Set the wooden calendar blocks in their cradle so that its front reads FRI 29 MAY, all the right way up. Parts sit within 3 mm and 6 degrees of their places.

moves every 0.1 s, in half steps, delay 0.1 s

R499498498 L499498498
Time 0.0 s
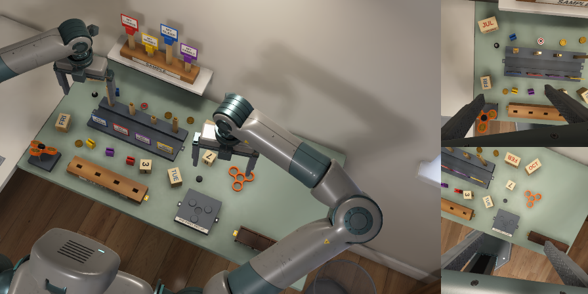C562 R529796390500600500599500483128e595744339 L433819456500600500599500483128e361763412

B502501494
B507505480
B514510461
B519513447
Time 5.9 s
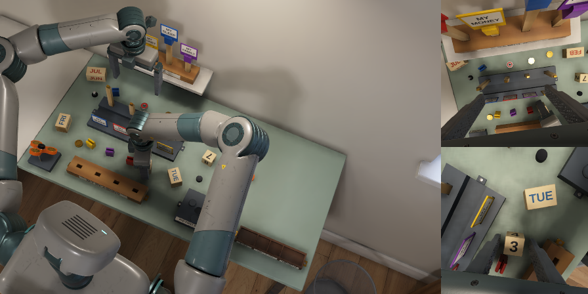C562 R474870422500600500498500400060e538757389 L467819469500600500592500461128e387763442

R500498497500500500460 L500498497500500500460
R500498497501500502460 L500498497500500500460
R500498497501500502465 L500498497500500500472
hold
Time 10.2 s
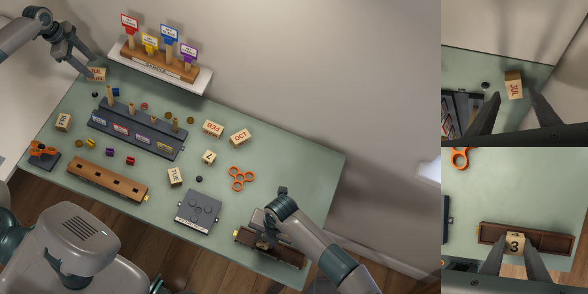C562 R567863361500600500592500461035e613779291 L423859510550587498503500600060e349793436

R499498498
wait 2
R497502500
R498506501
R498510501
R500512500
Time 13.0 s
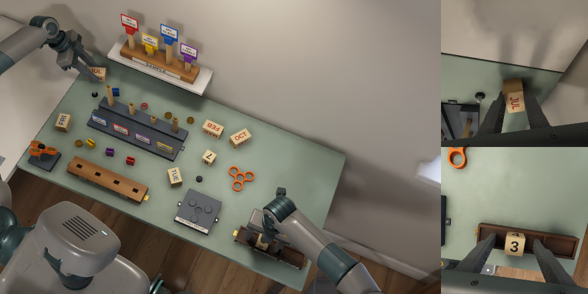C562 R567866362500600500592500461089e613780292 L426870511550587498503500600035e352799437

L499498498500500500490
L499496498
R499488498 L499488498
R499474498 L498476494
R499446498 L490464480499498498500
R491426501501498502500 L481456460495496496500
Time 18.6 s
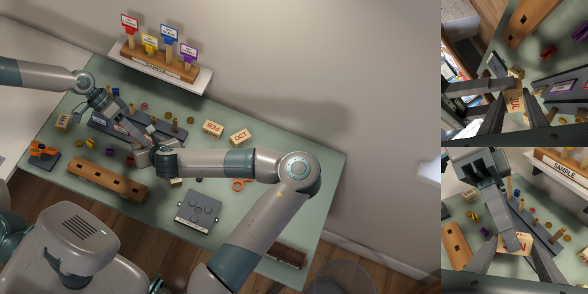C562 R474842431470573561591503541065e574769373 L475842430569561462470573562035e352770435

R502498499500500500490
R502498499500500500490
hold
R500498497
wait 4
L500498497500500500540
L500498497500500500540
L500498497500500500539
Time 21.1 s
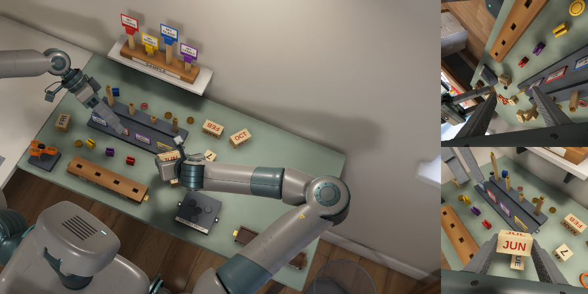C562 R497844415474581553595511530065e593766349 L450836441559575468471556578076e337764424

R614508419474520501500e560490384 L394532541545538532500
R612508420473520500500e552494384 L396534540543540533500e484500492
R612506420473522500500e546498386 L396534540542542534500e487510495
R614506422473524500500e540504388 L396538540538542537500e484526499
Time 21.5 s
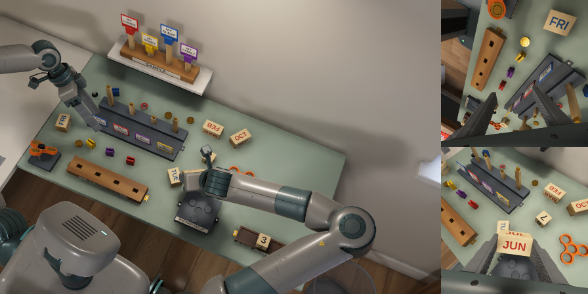C562 R514845404478587544597515519065e601765334 L434841448541588477481533593076e334762422

R612508420472524498500e536508388 L396540540536542536500e486532500
R615508420473524497500e531514392 L396548540531542537500e488536501
R614508419473524497500e525518397 L397554539528540536500e488540501
R614508422474524494500e520522400 L412558531523536533500e490540507
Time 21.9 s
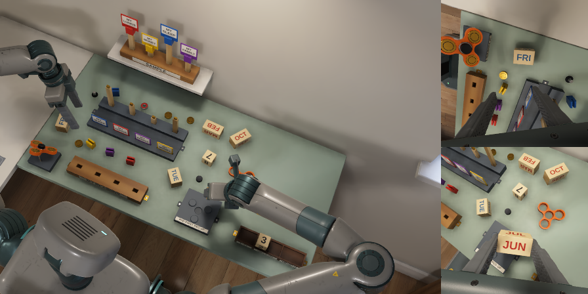C562 R536847389484594532599516501065e609768309 L415849455516598491503508600076e330769421

R612510420474524494500e518526404 L435560522519528526500
R614512422475524493500e512530410 L462548512511518519500
R615512420475524493500e509530410 L482528506
R615514420477524492500
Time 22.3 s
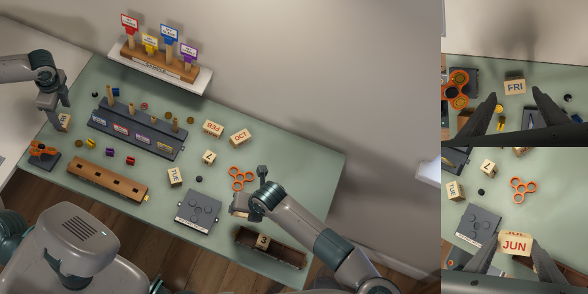C562 R552848378489597521598514487065e611771297 L405858459502600499517501599076e329773421

R615516420477524492500
R612518420480522492500
R614522422481520491500
R609532425481518491500
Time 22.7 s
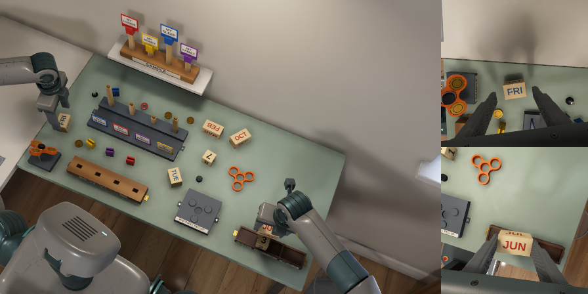C562 R571851365495599510596508473065e612778281 L404859459500600500519500598076e330773422

R599546432484518492500
R575554447488514494500
R544552469
R518538484
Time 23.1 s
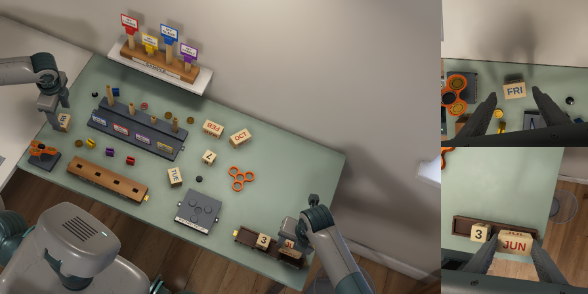C562 R588858353498600502593502463065e611787270 L404859459500600500518500598076e330773422

R505520497498500497500
hold
hold
hold
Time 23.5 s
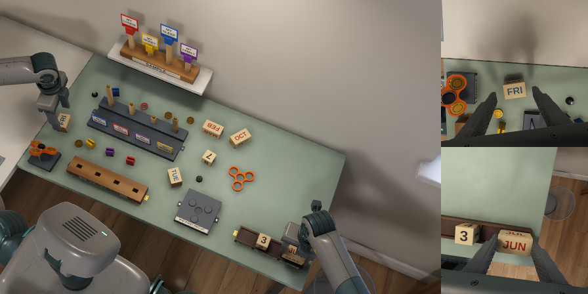C562 R590863352500600500592500462065e611788269 L404859459500600500518500598076e330773422

hold
hold
R497496500 L497498500
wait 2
R497498500 L497500500
hold
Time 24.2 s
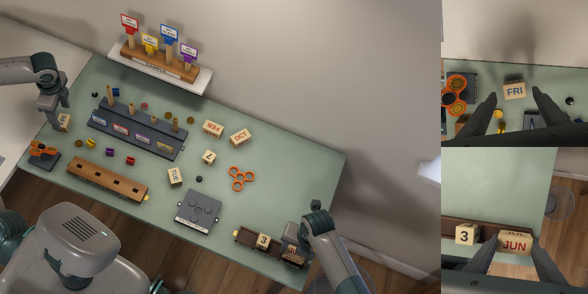C562 R590863352500600500592500462065e611788270 L404859460500600500518500598076e330773422

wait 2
R499500498 L499498498
R499504498501502502500
R499508498
R499512498
R499510498
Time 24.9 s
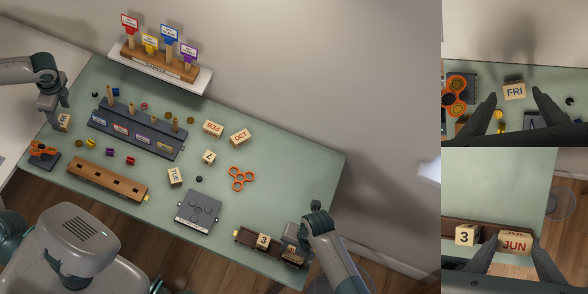C562 R590864352500600500592500461065e611788270 L404859460500600500518500598076e330773422

R499508498
hold
R499502498
hold
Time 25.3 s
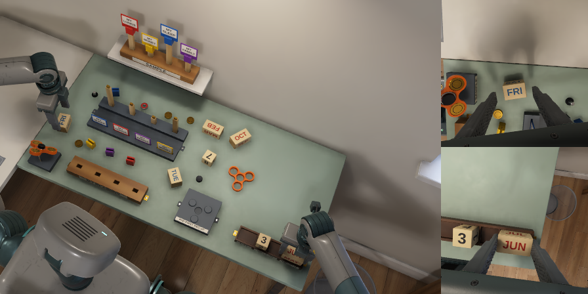C562 R590866352499600500592501461065e611788270 L404859460500600500518500598076e330773422

hold
hold
R499500498500500500500 L499518498
L502538499
L499550498502498499500
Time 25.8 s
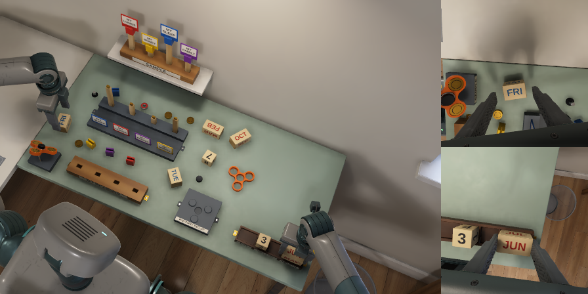C562 R590866352500600500592500461065e611788270 L404861460500600500518500598076e330773422

L500548500
L499536498e499528506
L500524497e498526504
L499512498e501524504
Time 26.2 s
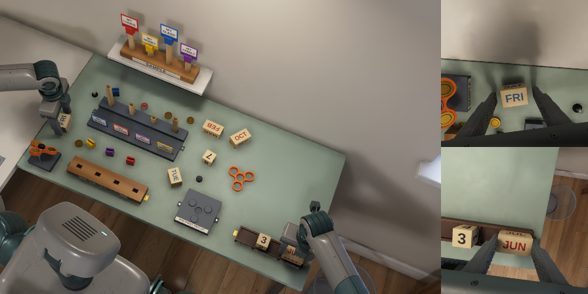C562 R590866352500600500592500461065e611788270 L404868460500600500518500598076e330777423

Le502512503
hold
hold
R499500498500500500515 L500498497500500500460
L500498497500500500460
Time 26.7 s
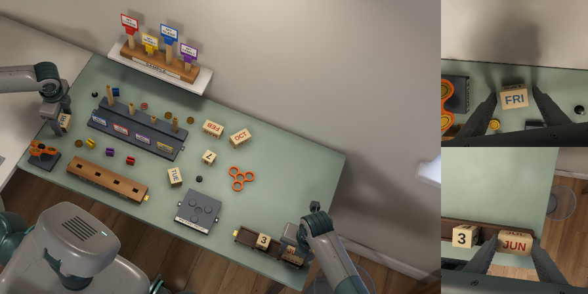C562 R590866352500600500592500461065e611788270 L404870460500600501518499598076e330780423

L499498498500500500460
L499498498500500500490
R499496498 L499496498499500498490
R499486498 L499488498499500498490
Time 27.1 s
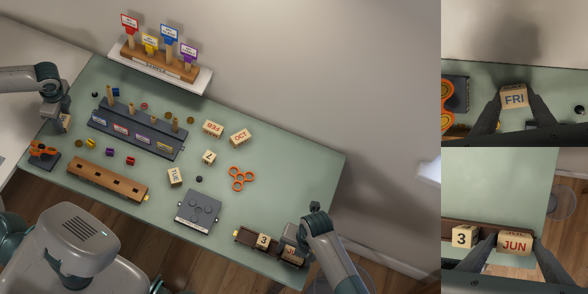C562 R590866352500600499592500461080e611788270 L404870460500600500518500598051e330780423

R499472498 L500476497500502500500
R499446498 L507452495502506499500
R494426502498504501500 L520432486503514498500
R472422523492520506500 L546422472505524497500
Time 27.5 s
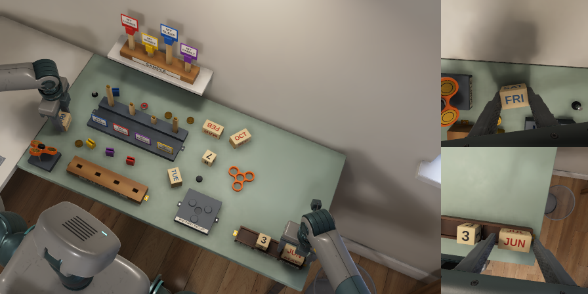C562 R589859352500600500592500461080e611787269 L405863459501600501521499598051e329778422

R444430542482536513500 L574422455507532495500e529458514
R424444562474550519500 L595436444507540495500e547456525
R416456568470556519500e501426642 L606448439508546494500e558456530
R413464567466560517500 L611458435508550494500e567464536
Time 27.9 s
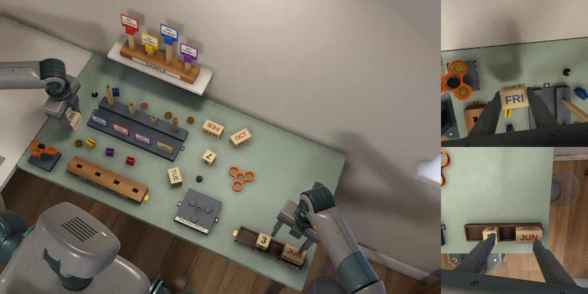C562 R581849359492599490582501443080e612780281 L417853452503600504538495593051e333773424

R413468564462562515500 L612464433510552493500e572464535
R416470562459562512500 L613468432513554494500e580464536
R418474561455562510500 L613474432513554493500e587466536
R421474561454560508500 L615476430515556494500e594468536
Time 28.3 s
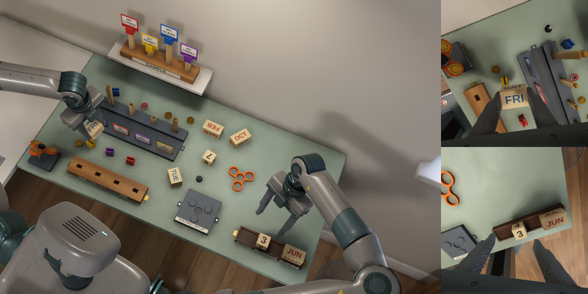C562 R567844370477594474557491418080e610770305 L436847441508599509563488576051e345766430

R421476559452558505500 L615480430514556495500e603468534
R421476559450556502500 L613482432517556496500
R423478557448556500500 L613482432518556497500
R421478559446554497500 L613482432518556497500
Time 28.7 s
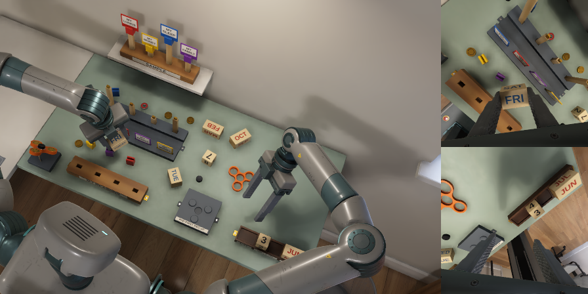C562 R554840380463583458527466410080e604765327 L455844430514598515584480550051e362760436

R421476559443550496500 L615484430519556499500e632468516
R420476560441548493500 L615484430519554499500e636468509
R418476561440544491500 L615484430520552500500e640468501
R415476563439542490500 L615482430518550502500e642472492
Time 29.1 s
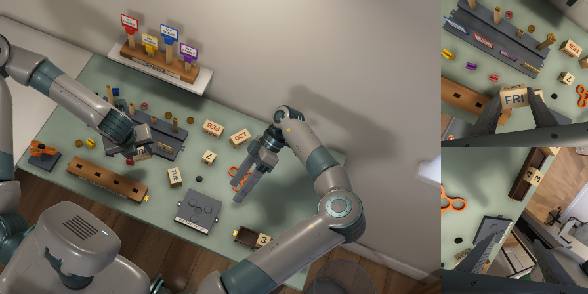C562 R541837391451568445500437422080e595765346 L475841419520596520595477518051e384754439

R410476564440538489500 L615482430518546502500e640474483
R406476565439534487500 L617482429517544500500e637476476
R405476563442530487500 L612482430517540500500
R414480552450522489500e431550579 L596484442514532500500
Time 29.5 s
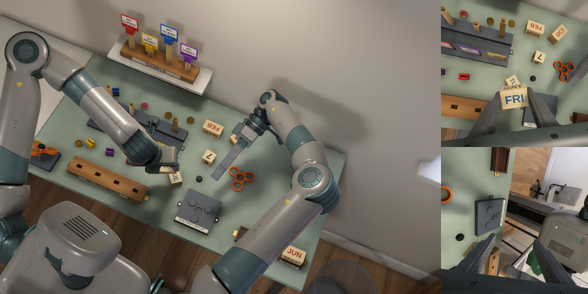C562 R526833402442550435480415452080e582768364 L495839407524594524597478490051e409749436

R428486537463516492500 L575488454510524500500
R454492518478510493500 L544492471506514501500
hold
hold
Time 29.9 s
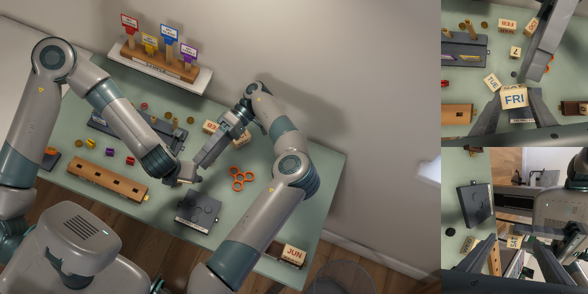C562 R515831408438539431472408473080e572775375 L507837400527593526595479476051e425746431

L498498497
hold
hold
R491502491501500502480
R486506483
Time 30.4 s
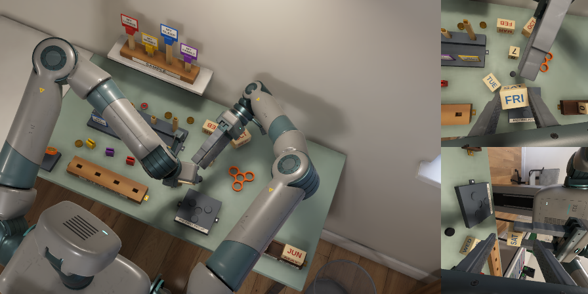C562 R514831408438539432472408473071e572775375 L507837400527593526595479475051e426746431

R476512473500500503500
R470514468500500503500
R466516463
R466516466501500502500
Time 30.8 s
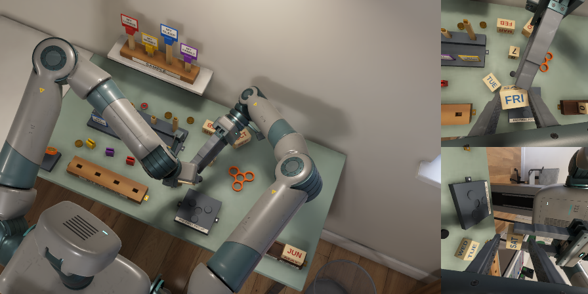C562 R511833404437538432473407474060e574775374 L507837400527593526595479475051e426746431

R472514471
R480510480
R488504487
hold
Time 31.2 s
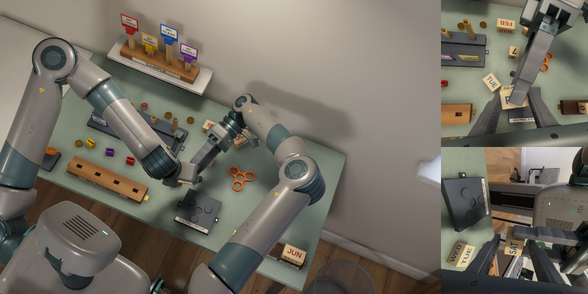C562 R507836400437538432474407473060e576775372 L507837400527593526595479475051e426746431

hold
R499498498
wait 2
R499498498500500500460
R499498498500500500460
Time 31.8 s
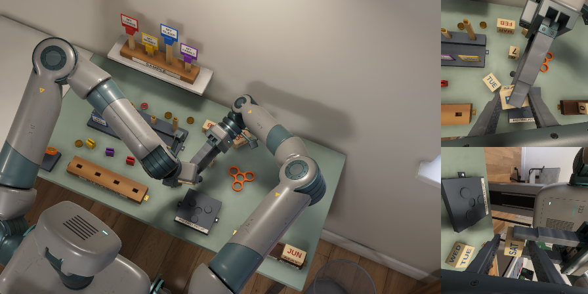C562 R506836399437538432474407473060e576775372 L507837400527593526595479475051e426746431

R499498498500500500460
R496498498500500500465
hold
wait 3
R499498498 L500498500502500499527
